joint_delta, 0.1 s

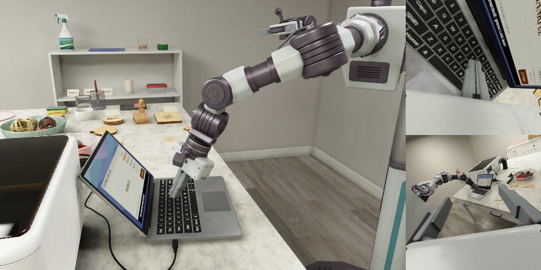R joints 48 42 -7 118 -66 32 -90, 445 -82 430, 2 100 -7, 99 -3 -17, 104. L joints 26 88 -52 81 -43 -10 -18, 400 695 32, 32 27 -91, 94 -18 28, 0. Torso joints 828. Camera -67 1308 459, 50 -81 -32, -85 -52 1

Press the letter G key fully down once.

R499501502501501501501500 L490486493487520496494500
